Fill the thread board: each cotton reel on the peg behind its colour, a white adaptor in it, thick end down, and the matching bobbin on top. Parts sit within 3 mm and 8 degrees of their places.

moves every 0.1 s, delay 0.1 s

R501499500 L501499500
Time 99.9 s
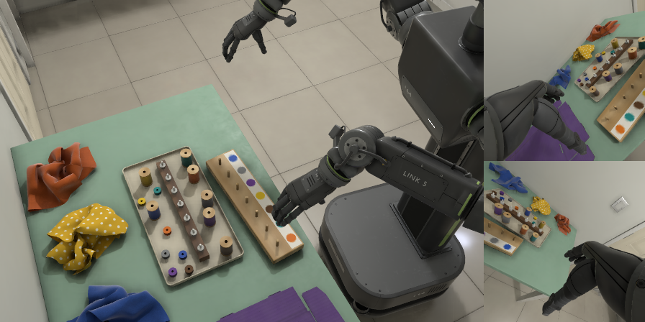C552 R505701501500600500404500471080t513490603i518589604m503590605r489590602l476588586e573640566 L531702383500600500595500530080t513510603i518411604m503410605r489410602l476412586e617657347

B502497500
B507491500
B514482500
B521473500
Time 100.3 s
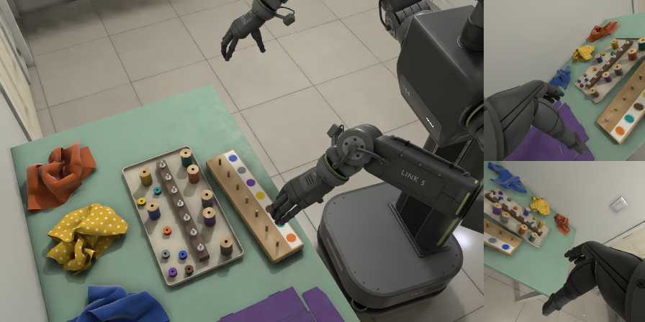C552 R502700502500600500404500471080t513490603i518589604m503590605r489590602l476588586e569640568 L528701385500600500595500530080t513510603i518411604m503410605r489410602l476412586e613657350

B528465499
B533458499
B537452499
B540449500
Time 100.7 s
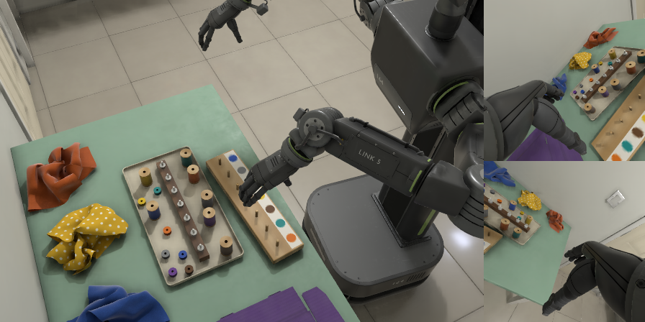C552 R483701516500600500404500471080t513490603i518589604m503590605r489590602l476588586e551640581 L509702398500600500596500530080t513510603i518411604m503410605r489410602l476412586e595657362

B542447499
R501500501 B542447499
B540448499
B537452500
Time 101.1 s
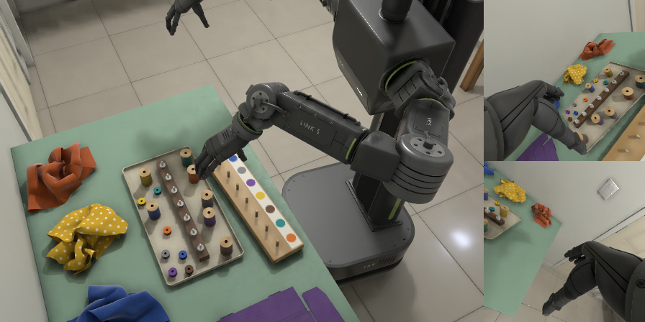C552 R459701533501600500404500471080t513490603i518589604m503590605r489590602l476588586e528640597 L485702415500600500596500529080t513510603i518411604m503410605r489410602l476412586e571657378

B534457500
B529463499
B523470499
B517479500
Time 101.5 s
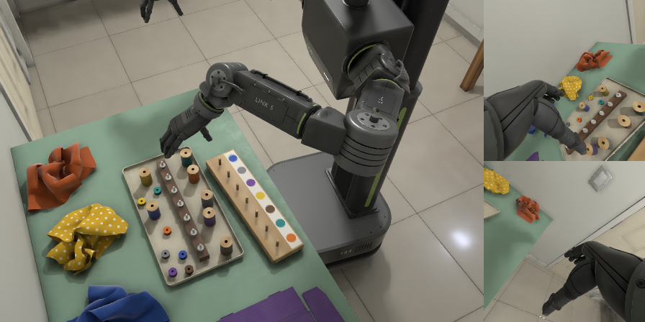C552 R442702545501600500404500471080t513490603i518589604m503590605r489590602l476588586e512640609 L468702427500600500596500529080t513510603i518411604m503410605r489410602l476412586e555657390

B510488500
hold
hold
hold
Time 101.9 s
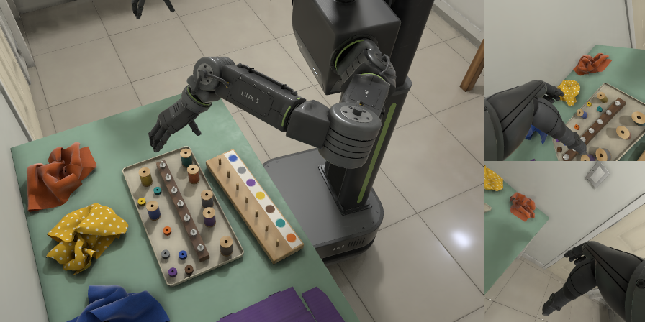C552 R440701547500600500404500471080t513490603i518589604m503590605r489590602l476588586e509640611 L466701429500600500596500529080t513510603i518411604m503410605r489410602l476412586e551657392

hold
hold
hold
hold
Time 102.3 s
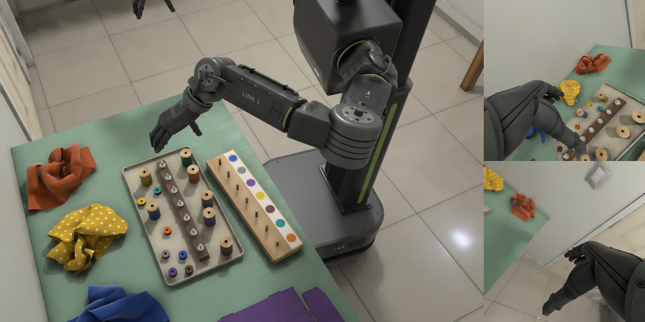C552 R439701547500600500404500471080t513490603i518589604m503590605r489590602l476588586e508640611 L465702429500600500596500529080t513510603i518411604m503410605r489410602l476412586e551657392

hold
hold
Li499500500m500510501r500506501l500501500
Li497500500m500537490r500528499l501515506
Li496500500m501550470r501552479l504541500
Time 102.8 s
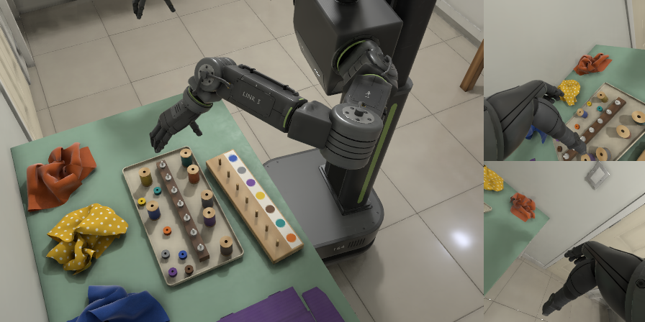C552 R440701547500600500404500471080t513490603i518589604m503590605r489590602l476588586e508640611 L466702429500600500596500529080t513510603i517411604m503416606r489413603l476413586e551657392

Li496500500m502539461r502549457l506553479
Lm502518469r501529459l504539462
Ll502516465
Lm500502494r500500490l500500483
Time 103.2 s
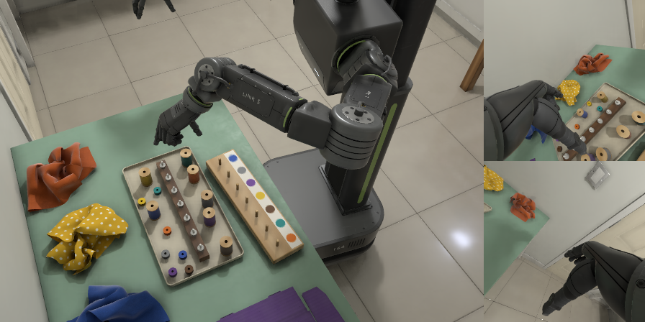C552 R440701547500600500404500471080t513490603i518589604m503590605r489590602l476588586e508640611 L466702429500600500596500529061t513510603i513412604m505462567r491467562l482468562e551657392

Lm500501496r500499495l501499494
Ll500500497
Ll500500498
Ll500500499
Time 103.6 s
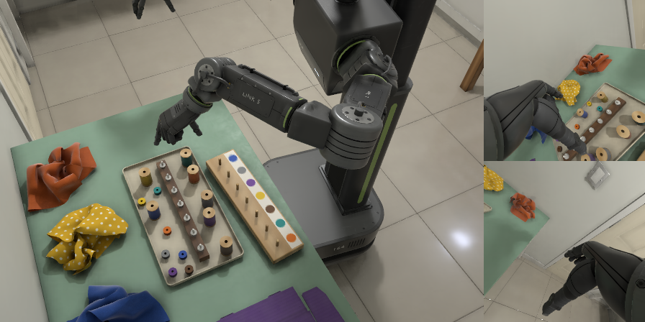C552 R440701547500600500404500471080t513490603i518589604m503590605r489590602l476588586e508640611 L466701429500600500596500529060t513511603i513412604m505464562r491466556l482467550e551657392

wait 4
L502499500
hold
hold
hold
L502505502t500495501i500505501
L503512505t500490501i500511501
L504523508t500488501i500512501
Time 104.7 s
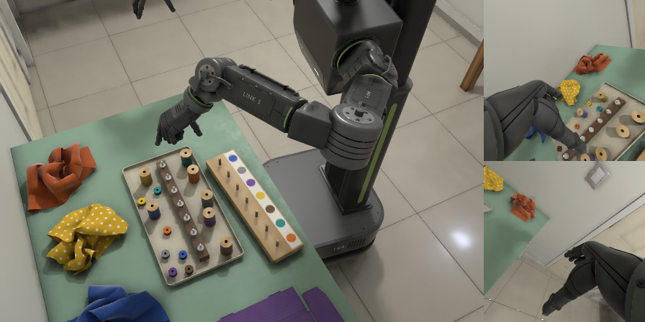C552 R440701547500600500404500471080t513490603i518589604m503590605r489590602l476588586e508640611 L466704430500600500596500529049t513504604i513421606m505464562r491466556l482467550e551658392

L504532511t500487500i500508499
L505544515t500488500i500508499
L506552518t500493500i500504500r500500499l500500499e485515501
L507558520t501477498i501522498m500500498r500500498l500500498e482516503
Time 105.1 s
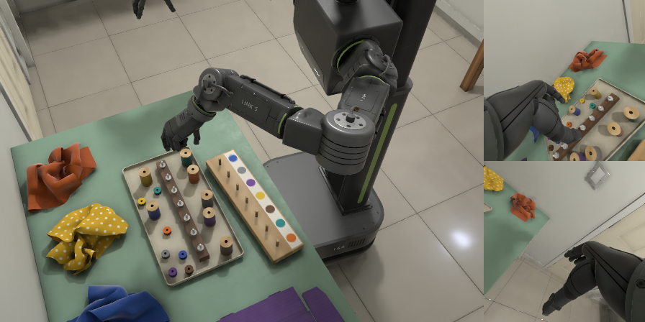C552 R440701547500600500404500471080t513490603i518589604m503590605r489590602l476588586e508640611 L467717434500600500596500529033t513492604i513429605m505464562r491466556l482467550e548662392

L508559520t500499500i500502500m500499500r501500500l501500500
L508556518t501482497i502518497m500500499r500500499l501500499
L507550515t499509500i499491500m500500501r500500501l500500501
L505540512
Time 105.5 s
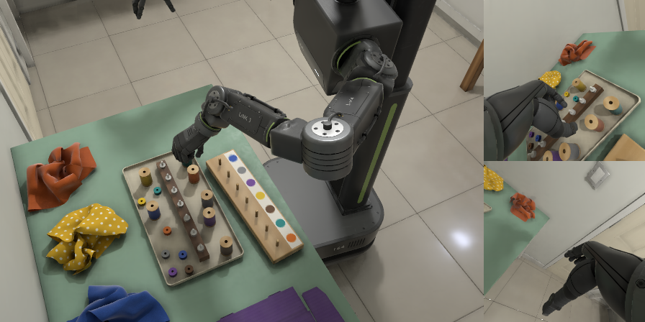C552 R440701547500600500404500471080t513490603i518589604m503590605r489590602l476588586e508640611 L469738440500600500596500529017t513482604i514440605m505464562r492466555l482467550e541669393

L504531509t499511501
L503521505
L502513502
Le497501502
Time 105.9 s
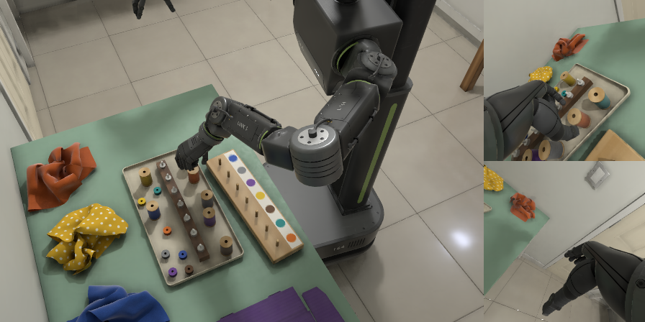C552 R440701547500600500404500471080t513490603i518589604m503590605r489590602l476588586e508640611 L470745442500600500596500529030t512490604i512432605m505464562r492466555l482467550e538674394

hold
hold
hold
hold
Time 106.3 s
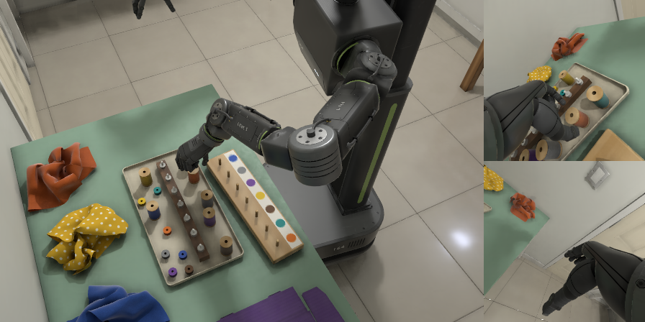C552 R440701547500600500404500471080t513490603i518589604m503590605r489590602l476588586e509640611 L470746442500600500596500529030t512490604i512432605m505464562r492466555l482467550e538673394

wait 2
L500508499t500494500i500505500
L499515499
L499518499t500494500i500505500
L499514500t500495500i500505500
L500508500
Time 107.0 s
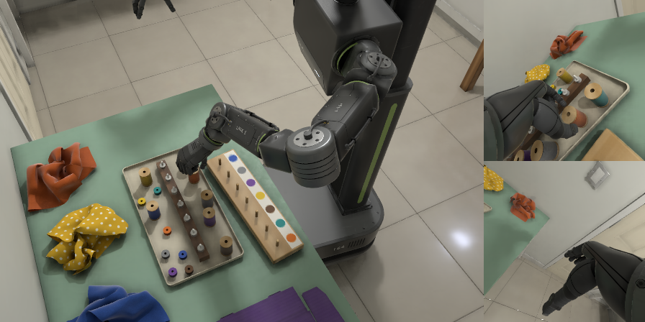C552 R440701547500600500404500471080t513490603i518589604m503590605r489590602l476588586e509640611 L470750442500600500596500529022t512484604i512436605m505464562r492466555l482467550e537676395

Lt500496500i500504500
Lt500496500i500504500
L501499500t500496500i500504500
L501495500t500499500i500501500
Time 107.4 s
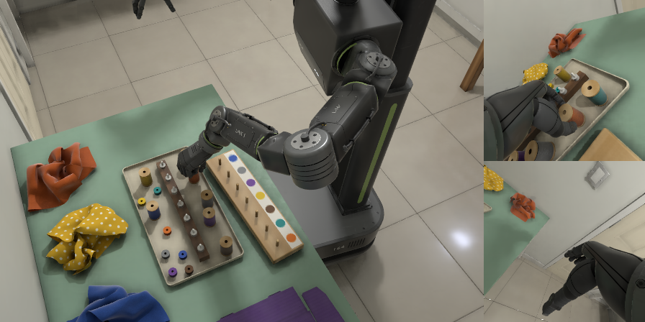C552 R440701547500600500404500471080t513490603i518589604m503590605r489590602l476588586e509640611 L469752442500600500596500529016t512481605i512440605m505464562r492466555l482467550e536677395

L502490499t501493498i501507498m500500499r500500499l501500499
L504481497500501500500t501486496i502513496m500500497r500500497l501500498
L509473493500502500500t502482495i503517495e516485493
L517468485500503500500i502516496m500500497l500500498e529482487
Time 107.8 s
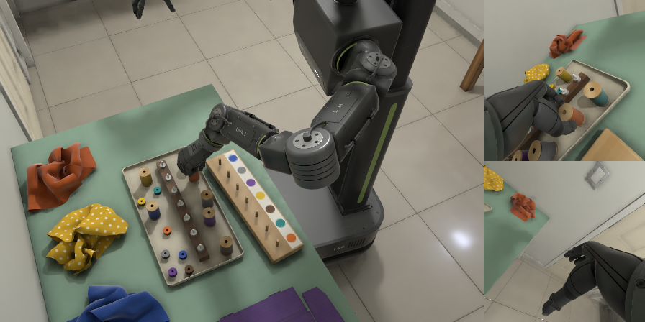C552 R440701547500600500404500471080t513490603i518589604m503590605r489590602l476588586e509640611 L470748441500600500596500529014t513480604i513442605m505464560r492466554l482467549e539674394

L526466476500503500500i502516496m500500497r500500498l500500498
L534470467500504500500r500500498
L540474462m500500497r500500498l501500498
L544481459500503500500t501483495r500500498
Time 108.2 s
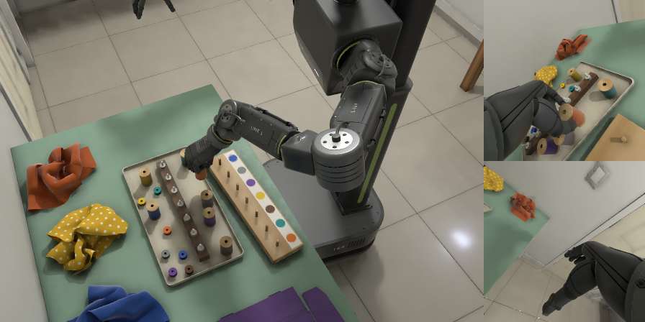C552 R440701547500600500404500471080t513490603i518589604m503590605r489590602l476588586e509640611 L480736431500600500597500524014t513479604i513442605m505463557r492467551l482467546e557671387

L546486457500503500500
L547490456500504499500m500500498r500500498l500500498
L547493455500503499500
L547496455500503499500
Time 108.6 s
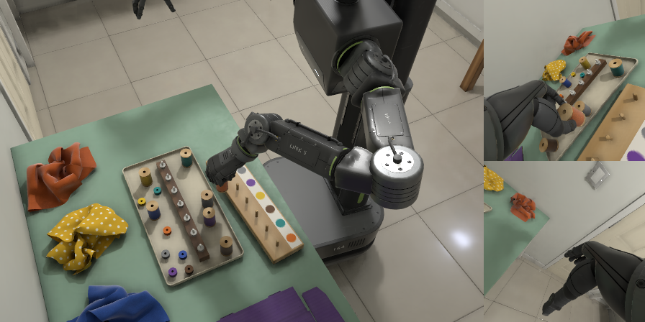C552 R440701547500600500404500471080t513490603i518589604m503590605r489590602l476588586e508640611 L496732416499600500598500521014t513479604i513441605m505463554r492467549l482467544e585681383

L548499455499503500500i502517495m500499499r500499499l500499499
L548502455499503499500
L547504456499503499500
L543506459500503499500
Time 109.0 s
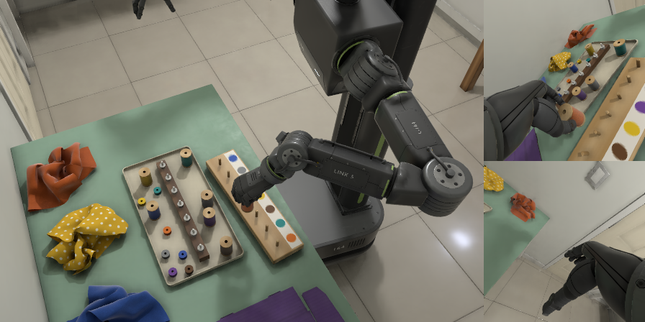C552 R440701547500600500404500471080t513490603i518589604m503590605r489590602l476588586e508640611 L510732403499600500598501518014t513479604i512442605m505463553r492466548l482466544e609693390

L538508464500503500500r499499499l500499499
L530511472500503500500
L522512480
L513510488499502499500
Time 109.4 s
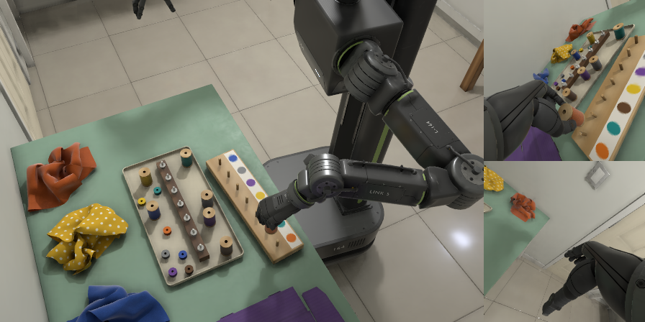C552 R440701547500600500404500471080t513490603i518589604m503590605r489590602l476588586e508640611 L522735392499600501599501514014t513479604i512442605m505463553r491465547l482465543e620698398

L506508495
L503505499
hold
hold
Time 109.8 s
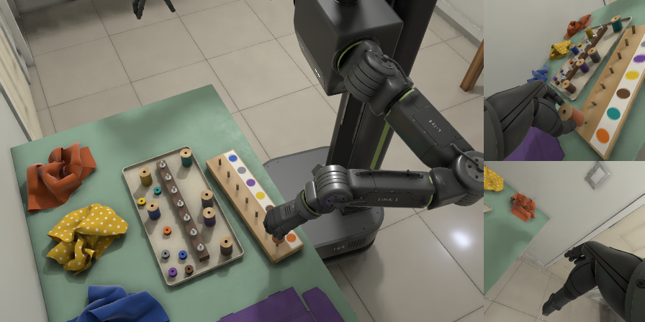C552 R440701547500600500404500471080t513490603i518589604m503590605r489590602l476588586e508640611 L524738389500600500599500513014t513479604i512442605m505463553r491465547l482465543e621699399

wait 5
Lt500484495m500500499r500499500
L500501500
L500502500
L500504500e501505501
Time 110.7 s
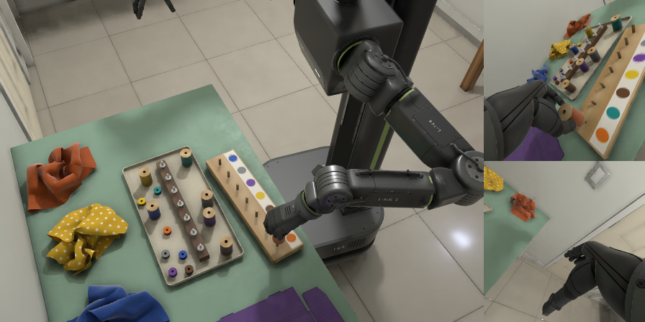C552 R440701547500600500404500471080t513490603i518589604m503590605r489590602l476588586e508640611 L524738389500600500599500513014t512479604i512442605m505463552r491464547l482465543e621698399

L501506500e500504501
L501506500
L501507500
L501507501
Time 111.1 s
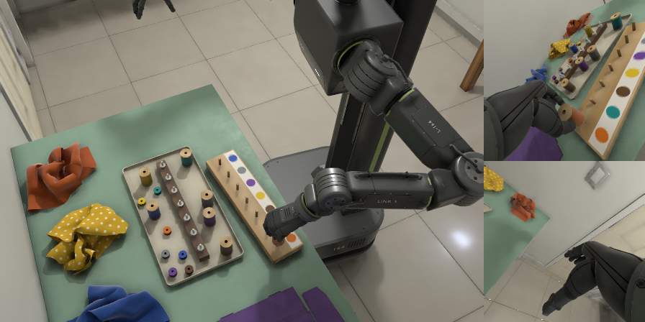C552 R440701547500600500404500471080t513490603i518589604m503590605r489590602l476588586e508640611 L524740389500600500599500513014t512479604i512442605m505463552r491464547l482465543e621699399

L501507501
L501506501
L501506500
L501507500
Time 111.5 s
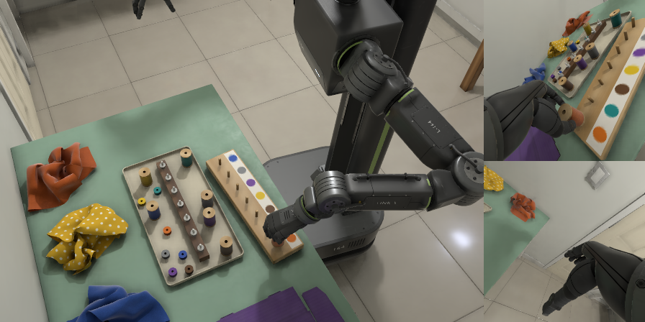C552 R440701547500600500404500471080t513490603i518589604m503590605r489590602l476588586e508640611 L524743389500600500599500513014t512479604i512442605m505463552r491464547l482465543e621699399

L501507500
L501506501
L501506501
L501505501
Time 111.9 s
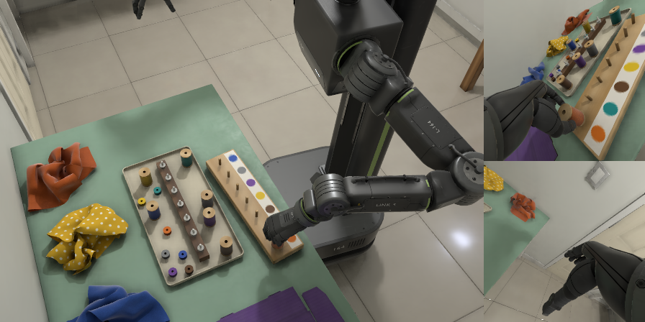C552 R440701547500600500404500471080t513490603i518589604m503590605r489590602l476588586e508640611 L524745389500600500599500513014t512479604i512442605m505463552r491464547l482465543e621699399

hold
hold
hold
L501499500500498500500t501486497i503516496
L500500500500497500500t500494499i501507499
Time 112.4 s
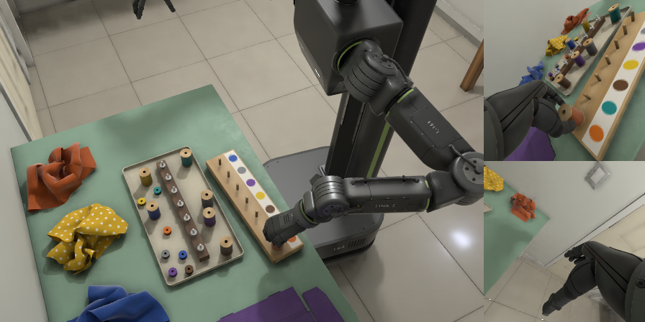C552 R440701547500600500404500471080t513490603i518589604m503590605r489590602l476588586e508640611 L524746389500600500599500513014t512479604i512442605m505463552r491464547l482465543e621699399

L500500500500497500500t500501500i499500500
L501500501500497500500i499499500
L501499501500497500500t500501500i500498500
L501498500500496500500t500501500i500498500
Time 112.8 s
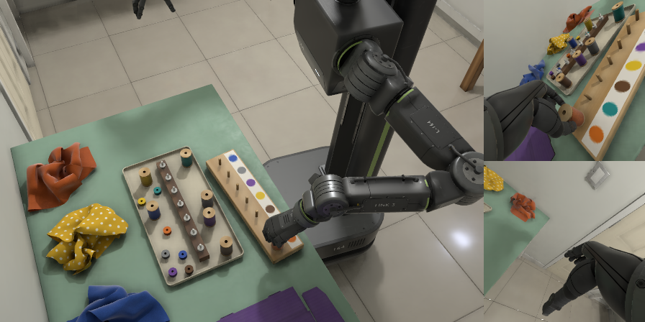C552 R440701547500600500404500471080t513490603i518589604m503590605r489590602l476588586e508640611 L524746389500600500599500516017t512481604i512440605m505463552r491464547l482465543e621699399

L501493500t500504500i500496500
L500486501t500508500i500492500m500501504r500500501l500501503e499502500
L495478504m500501505r500502505e496502497
L487473508t501506500i501496500r500501504l501502505
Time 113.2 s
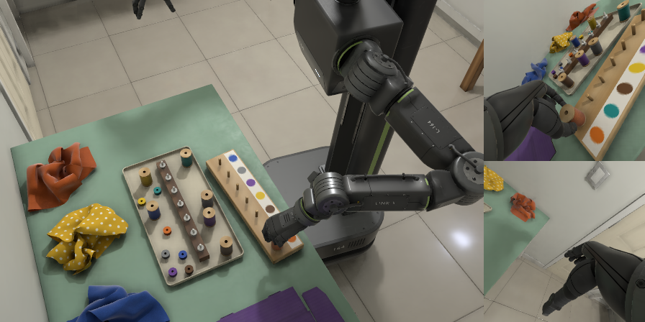C552 R440701547500600500404500471080t513490603i518589604m503590605r489590602l476588586e508640611 L524744389500600500598500519025t512486604i512434605m505463554r491464548l482465544e621700399

L473475516m500500505l500500503
L459480525m500500505r500500502l500500502
L451486532l500500501
L448491537m500500503r500500502l500500501
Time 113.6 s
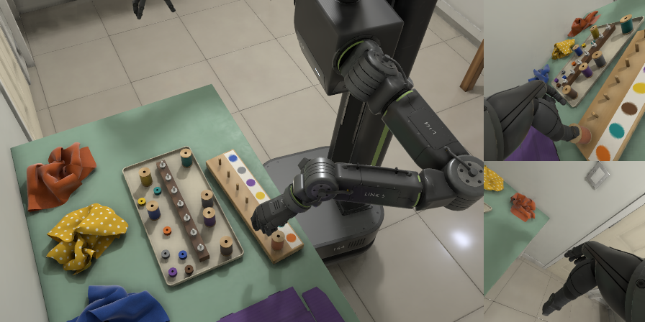C552 R440701547500600500404500471080t513490603i518589604m503590605r489590602l476588586e508640611 L512735396501600500598499519030t513490604i513432605m505464561r492466552l482466548e609693390

L449494540500499501500l500500501
L450497542r500500502l500500501
L452499545
L454500548
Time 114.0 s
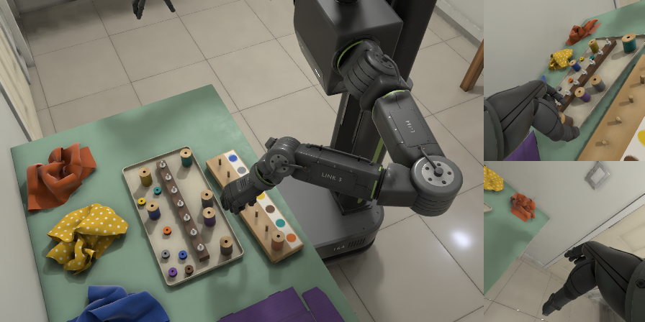C552 R440701547500600500404500471080t513490603i518589604m503590605r489590602l476588586e508640611 L496734408501600500598499520030t513490604i513432605m505464562r492466554l481466549e585681383

L456502550r500500501l501500501
L459503552500500501500
L461505554
L464506556l500501500
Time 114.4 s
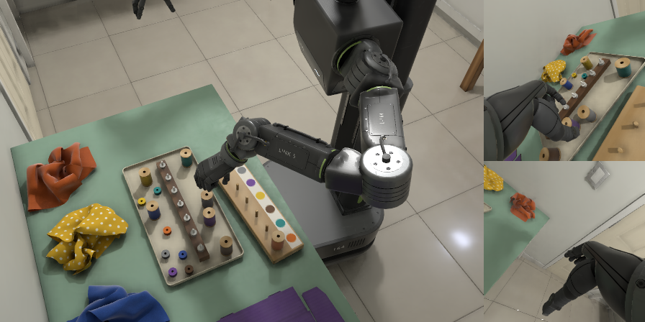C552 R440701547500600500404500471080t513490603i518589604m503590605r489590602l476588586e508640611 L479735427501600499598500521030t513490604i513432605m505464562r492466555l482466550e560674385

L467508557l500501500e432492526
L470511557e436497529
L474513553e442500532
L479515546500499501500
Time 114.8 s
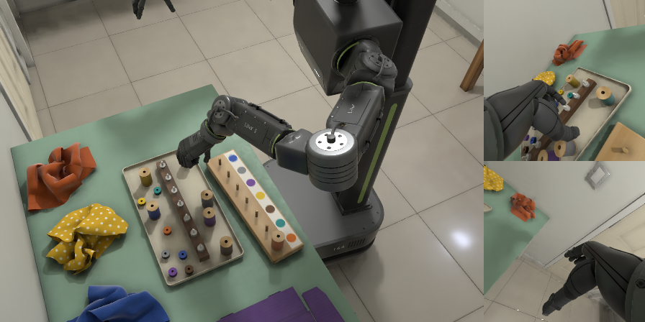C552 R440701547500600500404500471080t513490603i518589604m503590605r489590602l476588586e508640611 L469738444501600499598500521030t513490604i513432605m505464562r492466555l482467550e538672395

L486517535
L491517524
L496514513
L499510505
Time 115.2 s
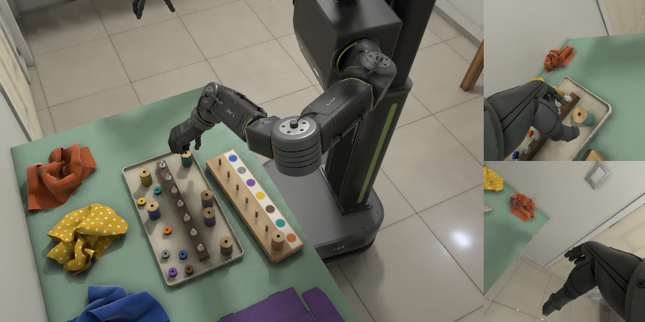C552 R440701547500600500404500471080t513490603i518589604m503590605r489590602l476588586e509640611 L464744456500600499598500522030t513490604i513432605m505464562r492466555l482467550e528675401

hold
hold
hold
hold
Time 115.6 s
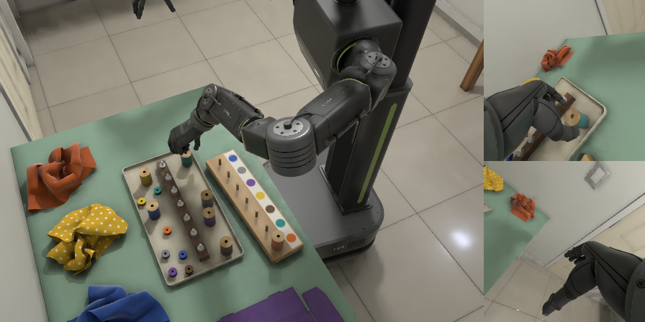C552 R440701547500600500404500471080t513490603i518589604m503590605r489590602l476588586e509640611 L464746456500600499598500521030t513490604i513432605m505464562r492466555l482467550e527676402

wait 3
L501508500t500494500i500505500
L501515500
L501517500i500505500
L501513500t500496500i500505500
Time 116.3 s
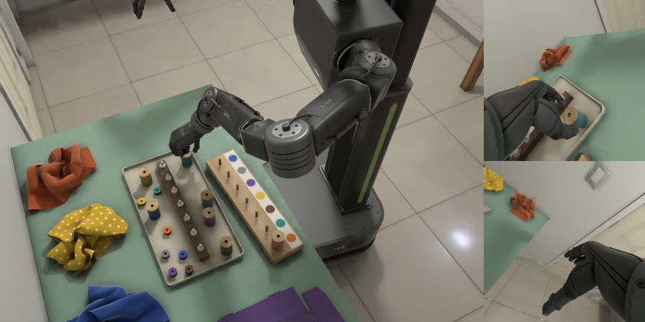C552 R440701547500600500404500471080t513490603i518589604m503590605r489590602l476588586e509640611 L464750456500600499598500521022t513485604i513436605m505464562r492466555l482467550e527679402

L501508500t500497500i500505500
Lt500497500i500505500
Lt500496500i500505500
L501499500i500501500
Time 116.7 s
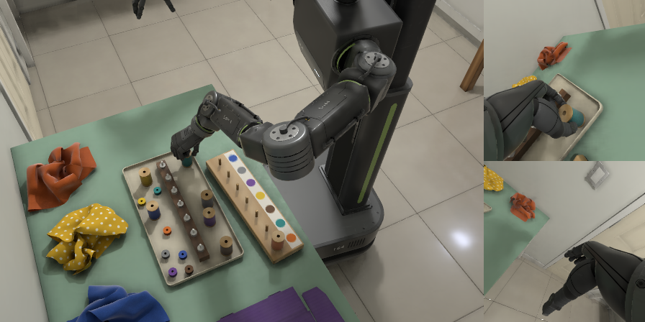C552 R440701547500600500404500471080t513490603i518589604m503590605r489590602l476588586e509640611 L464752456500600499598500521017t513482604i513441606m505464562r492466555l482467550e526680402

L502495499500501500500t500498500i500503499e500494501
L503491498500502500500t500491498i501510497m500500498r500500499l500500499
L507485493500504500500t501485496i502517495m500500497r500500497l501500498
L514481486501505500500t501483495i502518495
L523478477501506500500t501483495m500500497l501500498
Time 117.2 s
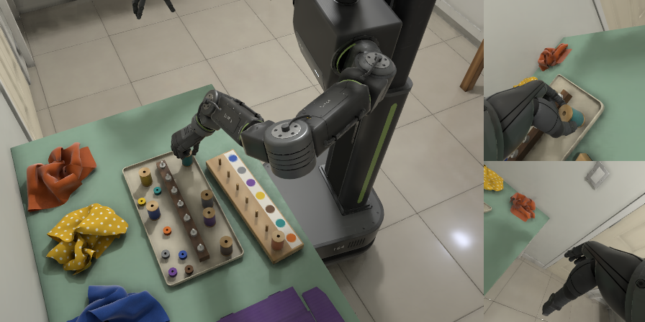C552 R440701547500600500404500471080t513490603i518589604m503590605r489590602l476588586e509640611 L465749455500600499598500519015t513481604i513443605m506464560r492466554l482467549e530677400

L531479468500506500500m500500497r500500498l501500498
L537481462500506500500i503517495r500500498e555491470
L541483458500506500500t501483496m500500497r500500498l500500498
L543485457500507499500
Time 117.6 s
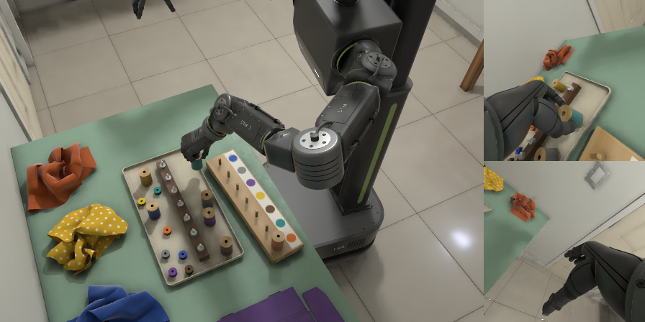C552 R440701547500600500404500471080t513490603i518589604m503590605r489590602l476588586e508640611 L475742444499600500599501512014t513480604i513443605m506464557r492466551l483467546e548674389

L544487456500507499500m500500497r500500498l500500498
L543489456500507499500
L543490456500506499500
L544491456500506499500m500499499r500499498l500499499
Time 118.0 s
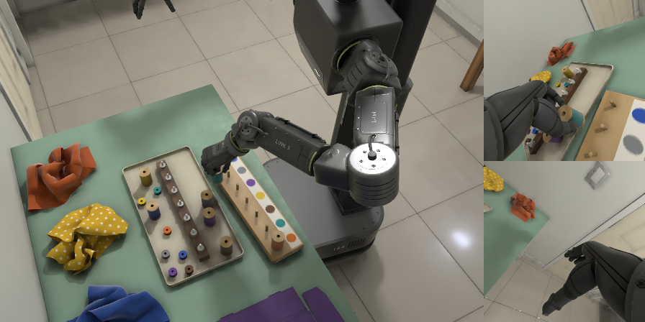C552 R440701547500600500404500471080t513490603i518589604m503590605r489590602l476588586e508640611 L489737429499600500600501504014t513481604i513443605m506464554r492466549l482467544e574678383

L544492455500506500500
L544494455500506500500
L544496455500506499500e568533519
L541498459500507499500e555532522
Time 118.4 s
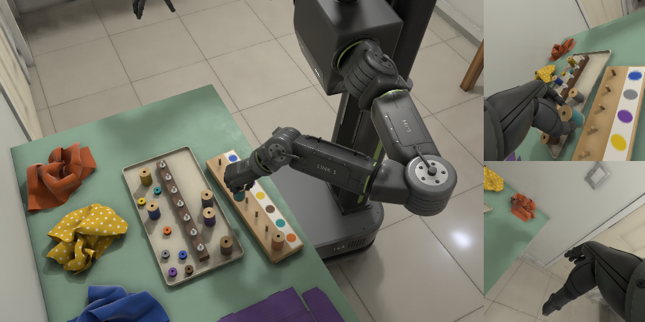C552 R440701547500600500404500471080t513490603i518589604m503590605r489590602l476588586e508640611 L504735414499600500600501497015t513480604i513443605m506463553r492465548l482466544e601689387

L536500464500507499500e544526521
L528504472499506500500
L521508479499505499500
L512508487
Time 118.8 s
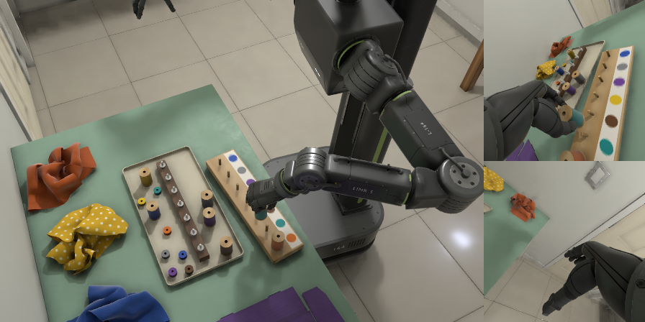C552 R440701547500600500404500471080t513490603i518589604m503590605r489590602l476588586e508640611 L516735402499600500599501489015t513480604i513443605m506463553r492465548l482466544e614696393

L506507494500502499500
hold
hold
L501500501
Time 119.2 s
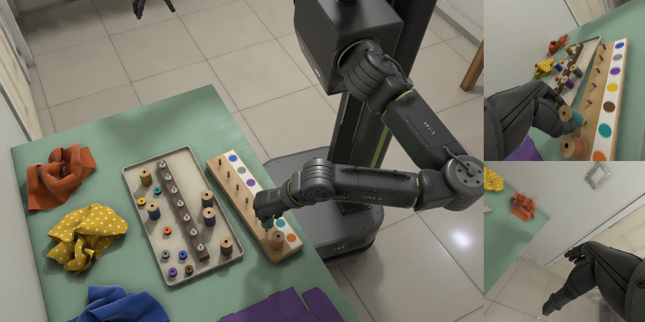C552 R440701547500600500404500471080t513490603i518589604m503590605r489590602l476588586e508640611 L518738400500600500599500487015t513480604i513443605m506463553r492465548l482466544e615696394

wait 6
L501500501
L500502501
L500504501
L500505501
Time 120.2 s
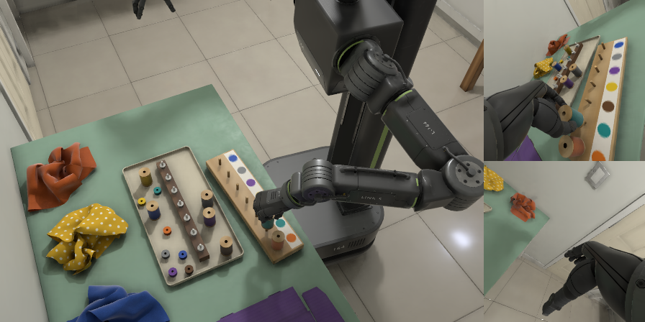C552 R440701547500600500404500471080t513490603i518589604m503590605r489590602l476588586e508640611 L518738400500600500599500487015t513480604i513443605m506463553r492465548l482466544e615696394

L501506501
L501506501t502483495m500499499r500499499l500499499
L501506501
L501506501
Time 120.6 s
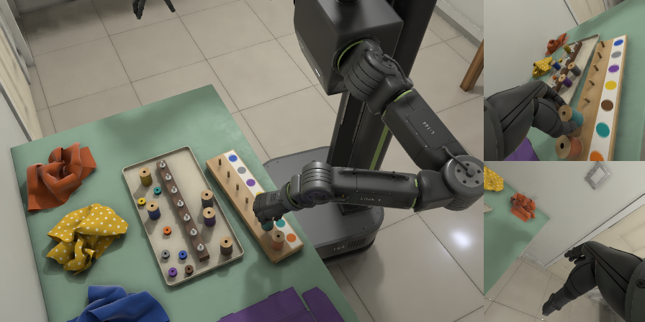C552 R440701547500600500404500471080t513490603i518589604m503590605r489590602l476588586e508640611 L518741400500600500599500487015t513480604i513443605m506462553r492464547l482465543e615696394

L501507501
L501507500
L500507500
L500506500
